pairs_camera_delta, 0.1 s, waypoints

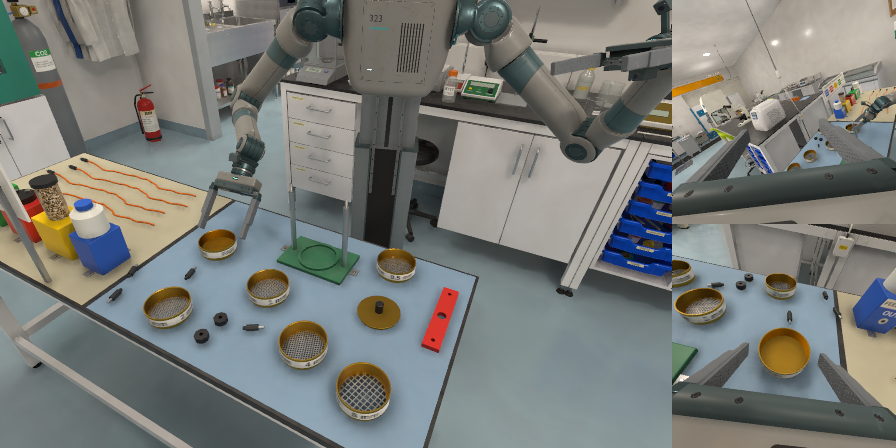R -330 16 1113, -28 94 -19, -93 -22 29, 128. L 460 -286 695, -93 26 -27, -34 -30 89, 128. Base. Camera 712, 2 -82 -57

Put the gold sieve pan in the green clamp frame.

R: position x=-11 y=+36 z=-7 rotation rx=-0.2 ry=-0.1 rz=+0.2 | L: position x=+0 y=+0 z=+0 rotation rx=-0.1 ry=+0.0 rz=+0.0 | base forward=+0 left=-1 turn_left=+0.1
